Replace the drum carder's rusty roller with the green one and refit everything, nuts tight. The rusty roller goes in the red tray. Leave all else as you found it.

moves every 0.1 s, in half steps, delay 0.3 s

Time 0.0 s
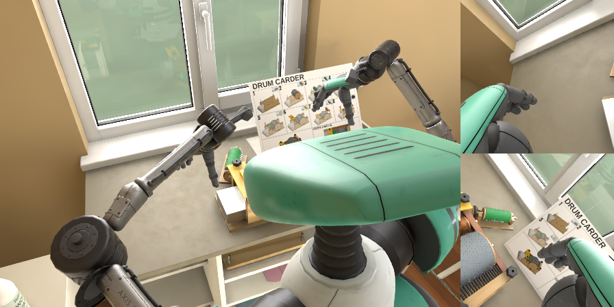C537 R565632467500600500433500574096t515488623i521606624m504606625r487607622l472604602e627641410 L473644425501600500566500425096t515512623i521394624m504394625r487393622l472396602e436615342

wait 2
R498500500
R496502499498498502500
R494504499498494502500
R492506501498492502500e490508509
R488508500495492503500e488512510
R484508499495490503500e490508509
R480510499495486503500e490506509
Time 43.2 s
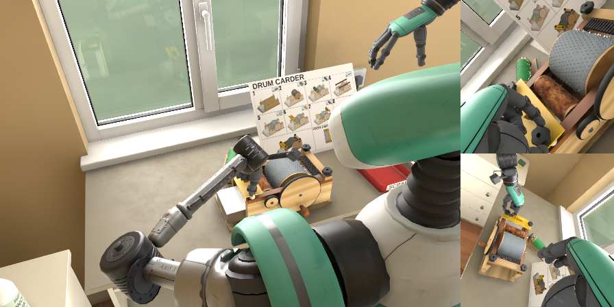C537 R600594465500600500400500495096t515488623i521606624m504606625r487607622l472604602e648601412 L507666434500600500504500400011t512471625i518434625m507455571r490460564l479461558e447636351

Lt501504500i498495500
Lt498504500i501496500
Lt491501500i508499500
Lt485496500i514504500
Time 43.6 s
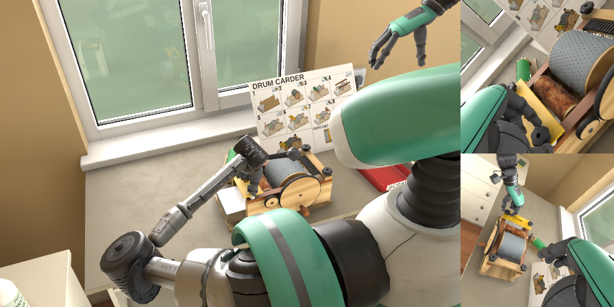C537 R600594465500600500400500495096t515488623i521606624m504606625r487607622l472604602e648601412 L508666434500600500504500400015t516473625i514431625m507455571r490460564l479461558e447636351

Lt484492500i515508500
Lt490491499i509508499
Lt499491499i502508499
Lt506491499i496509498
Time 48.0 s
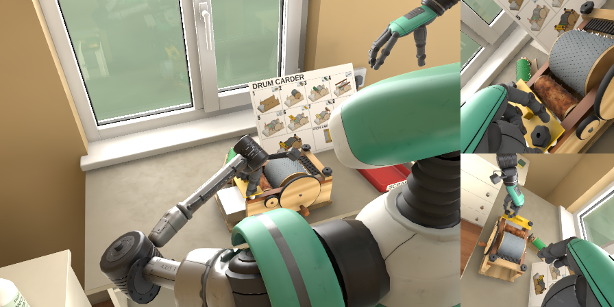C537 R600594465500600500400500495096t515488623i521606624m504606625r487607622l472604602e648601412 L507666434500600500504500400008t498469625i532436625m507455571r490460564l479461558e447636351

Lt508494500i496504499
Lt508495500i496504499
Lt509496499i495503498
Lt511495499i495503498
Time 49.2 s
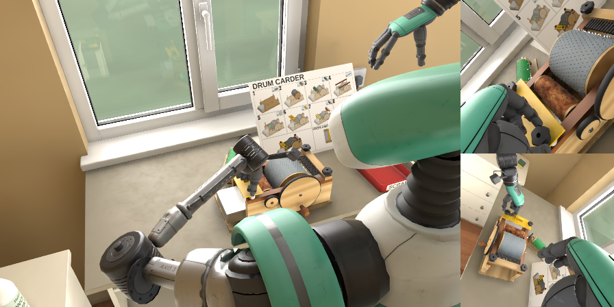C537 R600594465500600500400500495096t515488623i521606624m504606625r487607622l472604602e647601412 L507666434500600500504500400012t515471625i515433625m507455571r490460564l479461558e447636351

Lt492502500i506498500
Lt485497500i513503500
Lt484493500i516507500
Lt489491500i511508500
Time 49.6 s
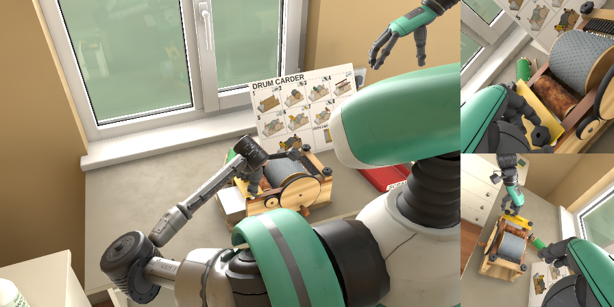C537 R600594465500600500400500495096t515488623i521606624m504606625r487607622l472604602e648601412 L508666434500600500504500400018t511475624i518429625m507455571r490460564l479461558e447636351

Lt497491500i503508499
Lt505490499i497509498
Lt508491499i495509498
Lt509494500i496505499
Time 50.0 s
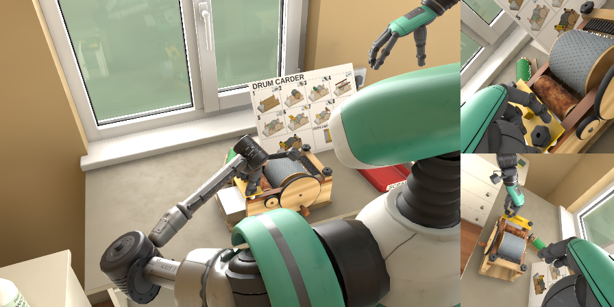C537 R600594465500600500400500495096t515488623i521606624m504606625r487607622l472604602e648601412 L507666434500600500504500400005t498467625i532438625m507455571r490460564l479461558e447636351

Lt508495500i496504499
Lt509496500i495503499
Lt510495499i494503498
Lt511495498i493503498
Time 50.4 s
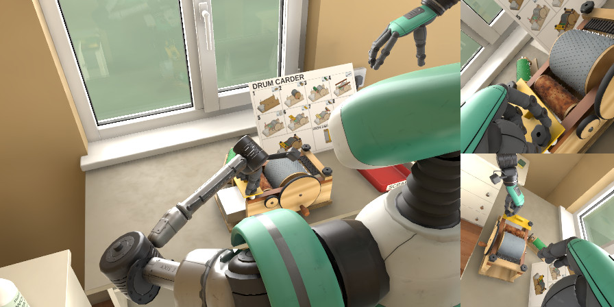C537 R600594465500600500400500495096t515488623i521606624m504606625r487607622l472604602e647601412 L507666434500600500504500400003t501466625i529441625m507455571r490460564l479461558e447636351

Lt512494498i493504498
Lt512493498i493505498
Lt511492498i495506498
Li497507498
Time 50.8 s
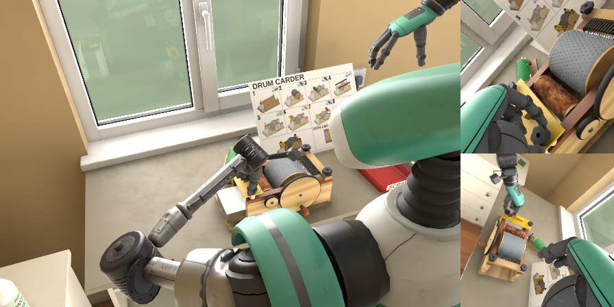C537 R600594465500600500400500495096t515488623i521606624m504606625r487607622l472604602e648601412 L507666434500600500504500400009t507470625i521436625m507455571r490460564l479461558e447636351

Lt504500499i498499500
Lt503504499i499496500
Lt501504500i499495500
Lt495503500i503497500
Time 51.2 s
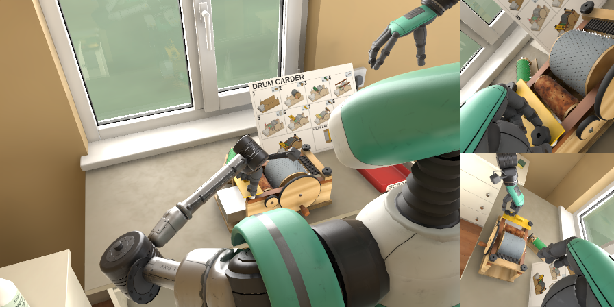C537 R600594465500600500400500495096t515488623i521606624m504606625r487607622l472604602e647601412 L507666434500600500504500400012t515472625i515433625m507455571r490460564l479461558e447636351

Lt488499500i511501500
Lt483494500i515506500
Lt486492500i514508500
Lt494491500i506508500
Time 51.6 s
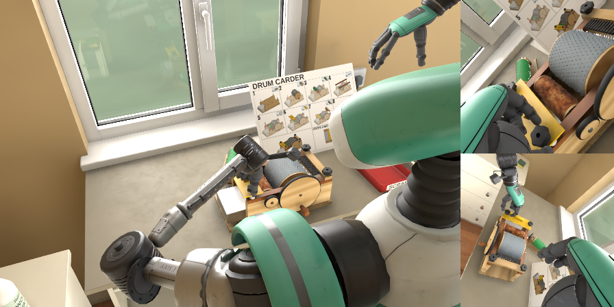C537 R600594465500600500400500495096t515488623i521606624m504606625r487607622l472604602e648601412 L508666434500600500504500400018t511475625i519429625m507455571r490460564l479461558e447636351

Lt503491500i499508499
Lt507490499i494509498
Lt509493500
Li496504499
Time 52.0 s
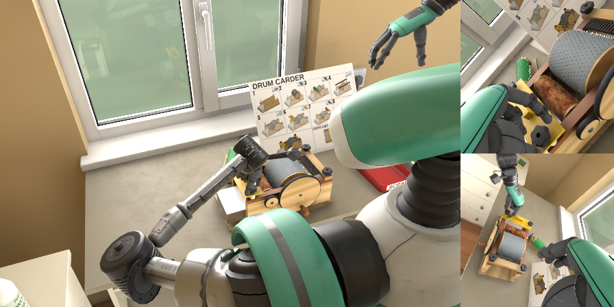C537 R600594465500600500400500495096t515488623i521606624m504606625r487607622l472604602e648601412 L507666434500600500504500400004t499466625i531439625m507455571r490460564l479461558e447636351

Lt508495499i496504498
Lt509495499i495503498
Lt511495498i494503498
Lt511495498i493503498
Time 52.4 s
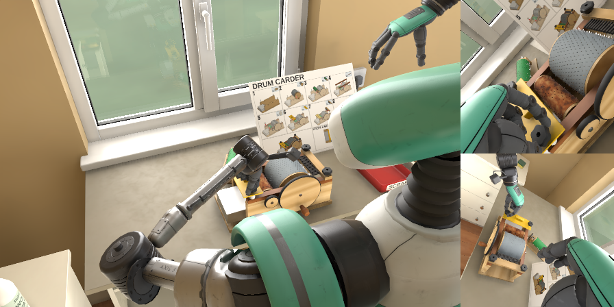C537 R600594465500600500400500495096t515488623i521606624m504606625r487607622l472604602e647601412 L507666434500600500504500400004t501466625i527440625m507455571r490460564l479461558e447636351

Lt512494498i493505498
Lt511492498i494506498
Lt509491498
Lt505500499i497499500
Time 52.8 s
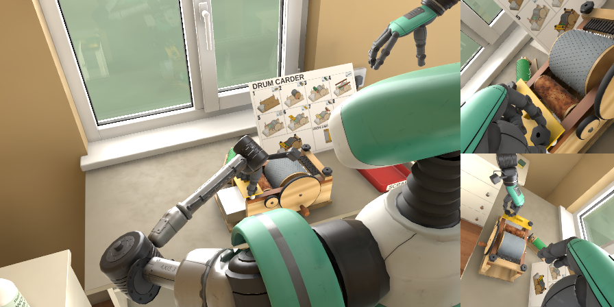C537 R600594465500600500400500495096t515488623i521606624m504606625r487607622l472604602e648601412 L507666434500600500504500400010t509471625i520435625m507455571r490460564l479461558e447636351

Lt504502499i499497500
Lt503504500i499495500
Lt498503500i501497500
Lt491501500i508499500
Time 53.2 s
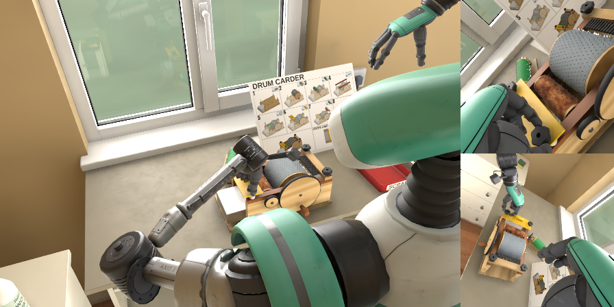C537 R600594465500600500400500495096t515488623i521606624m504606625r487607622l472604602e647601412 L507666434500600500504500400014t516472624i515432625m507455571r490460564l479461558e447636351

Lt485496500i514504500
Lt484493500i515507500
Lt490492500i509508500
Lt498491500i501508499
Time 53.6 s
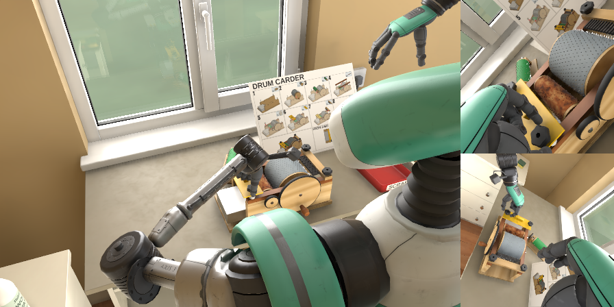C537 R600594465500600500400500495096t515488623i521606624m504606625r487607622l472604602e648601412 L508666434500600500504500400016t508474625i523430625m507455571r490460564l479461558e447636351

Lt506490499i496509498
Lt508490499i495509498
Lt508494500i496505499
Lt509495500i496503499
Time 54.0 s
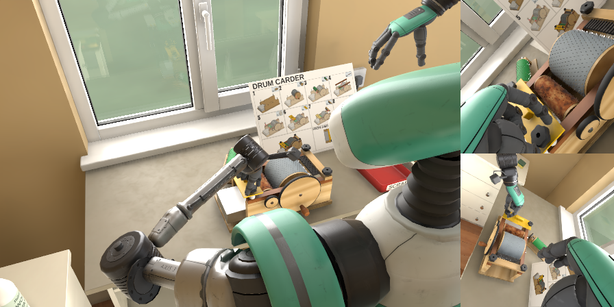C537 R600594465500600500400500495096t515488623i521606624m504606625r487607622l472604602e647601412 L507666434500600500504500400003t499466625i530441624m507455571r490460564l479461558e447636351

Lt509496499i495503498
Lt510495499i494503498
Lt511495498i493503498
Lt512494498i493504498
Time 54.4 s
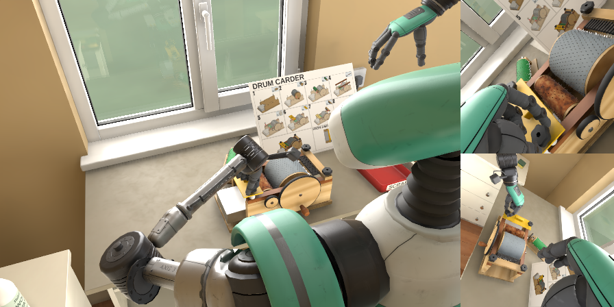C537 R600594465500600500400500495096t515488623i521606624m504606625r487607622l472604602e648601412 L507666434500600500504500400004t502467625i527439625m507455571r490460564l479461558e447636351

Lt512493498i494505498
Lt510492498i495506499
Lt508491498
Lt504501499i498498500
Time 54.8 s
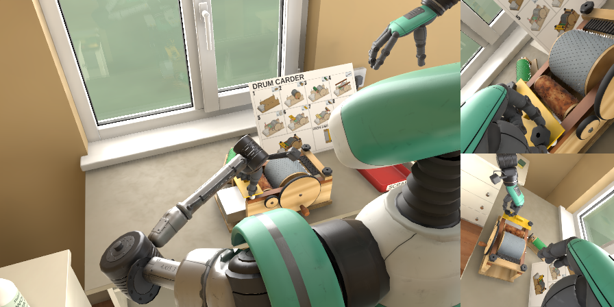C537 R600594465500600500400500495096t515488623i521606624m504606625r487607622l472604602e648601412 L507666434500600500504500400011t510471625i519435625m507455571r490460564l479461558e447636351

Lt503504500i499495500
Lt500504500
Lt494503500i505498500
Lt487499500i512502500
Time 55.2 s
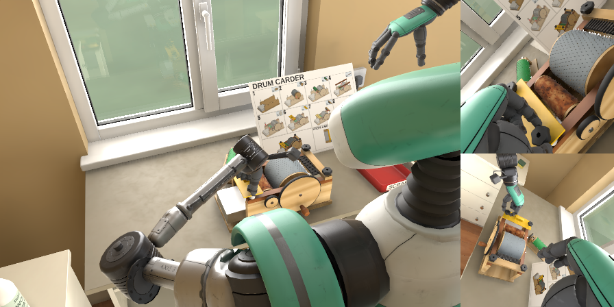C537 R600594465500600500400500495096t515488623i521606624m504606625r487607622l472604602e648601412 L508666434500600500504500400015t517473625i515430625m507455571r490460564l479461558e447636351

Lt483494500i515506500
Lt487491500i512508500
Lt495491499i504508499
Lt504490499i498509498
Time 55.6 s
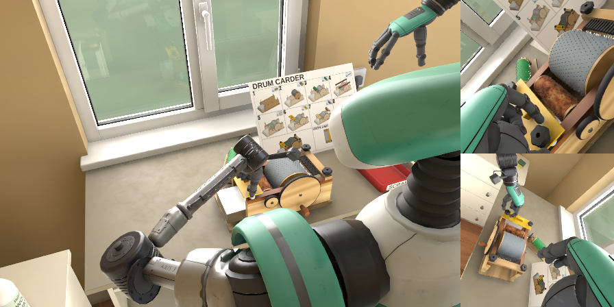C537 R600594465500600500400500495096t515488623i521606624m504606625r487607622l472604602e648601412 L508666434500600500504500400015t504474625i526431626m507455571r490460564l479461558e447636351

Lt508490499i495509498
Lt509494500i496506499
Li496504499
Lt509495500i496503499
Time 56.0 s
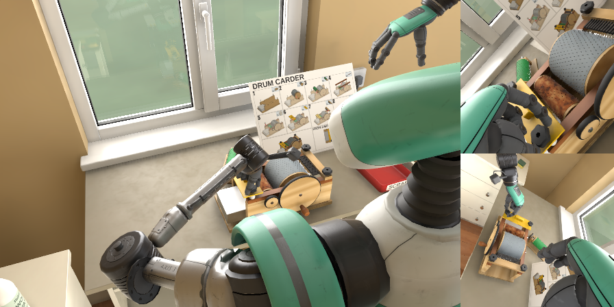C537 R600594465500600500400500495096t515488623i521606624m504606625r487607622l472604602e647601412 L507666434500600500504500400002t499465624i529441625m507455571r490460564l479461558e447636351

Lt510495499i495503498
Lt511495499i493503498
Lt512494498i493503498
Lt512493498i493505498
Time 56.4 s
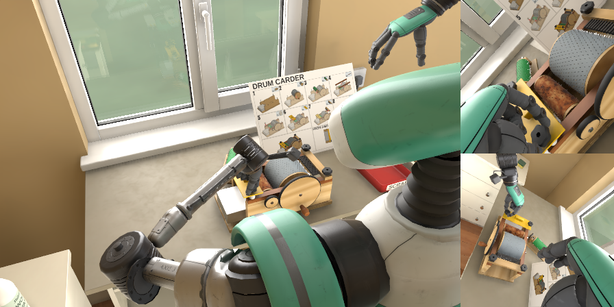C537 R600594465500600500400500495096t515488623i521606624m504606625r487607622l472604602e647601412 L507666434500600500504500400005t502468625i526439625m507455571r490460564l479461558e447636351

Lt511492498i494506498
Lt509491497
Lt505500499i498499500
Lt503503499i499496500
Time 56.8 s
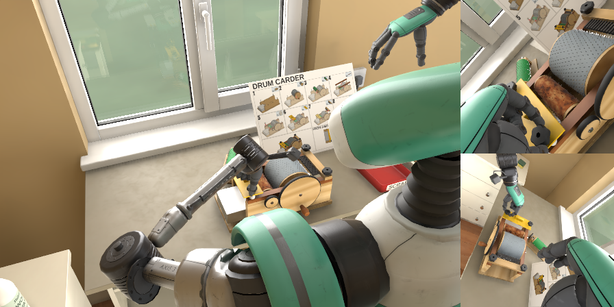C537 R600594465500600500400500495096t515488623i521606624m504606625r487607622l472604602e648601412 L507666434500600500504500400011t512471625i517434625m507455571r490460564l479461558e447636351

Lt502504500i499495500
Lt497503500i502497500
Lt489500500i509500500
Lt484496500i515505500
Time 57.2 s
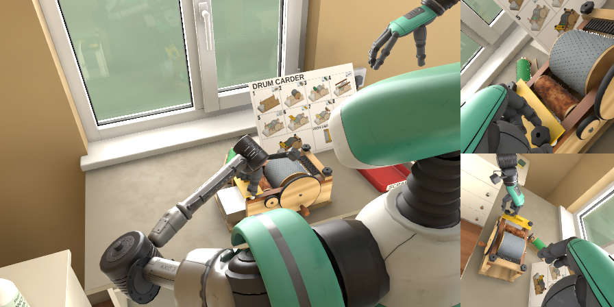C537 R600594465500600500400500495096t515488623i521606624m504606625r487607622l472604602e648601412 L508666434500600500504500400016t516474624i515430625m507455571r490460564l479461558e447636351

Lt485492500i515507500
Lt492491500i508508499
Lt501491500i500508499
Lt507490499i495509498
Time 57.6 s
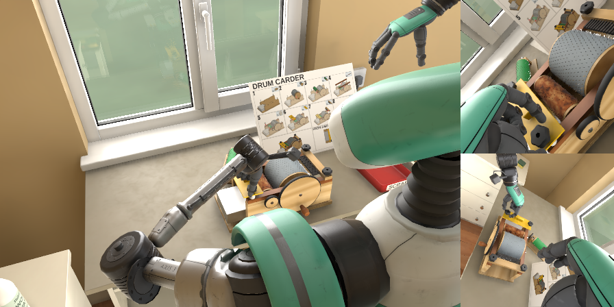C537 R600594465500600500400500495096t515488623i521606624m504606625r487607622l472604602e648601412 L507666434500600500504500400012t501472625i530433626m507455571r490460564l479461558e447636351

Lt507491499i494508498
Lt508494500i496504499
hold
Lt508495500i497504499
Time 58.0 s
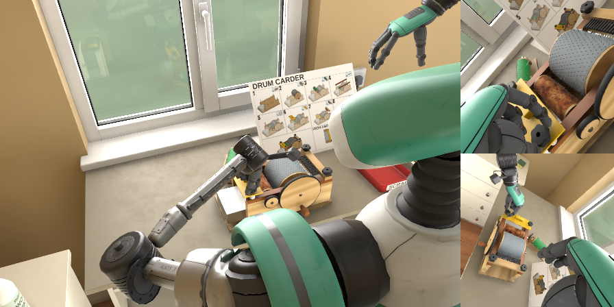C537 R600594465500600500400500495096t515488623i521606624m504606625r487607622l472604602e647601412 L507666434500600500504500400002t500465624i529441625m507455571r490460564l479461558e447636351

hold
Lt508494499i496504499
Lt508494499
Lt508494499i496504498
